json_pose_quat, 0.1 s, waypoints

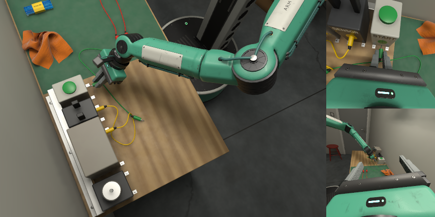R 410 -430 1218, 55 83 -8, 79 -48 38, 110. L 710 51 854, 60 -14 -79, -23 -97 0, 12. Base. Camera 831 419 1706, -27 -17 -95, -77 63 11
{"right": {"position": [0.410, -0.430, 1.218], "rotation": [0.198, -0.566, -0.468, -0.649], "gripper": 0.110}, "left": {"position": [0.710, 0.051, 0.854], "rotation": [0.038, 0.939, -0.109, 0.324], "gripper": 0.012}, "base": [0.000, 0.000, 0.000]}

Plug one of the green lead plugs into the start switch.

{"left": {"position": [0.725, 0.047, 0.854], "rotation": [0.037, 0.940, -0.099, 0.324], "gripper": 0.000}}
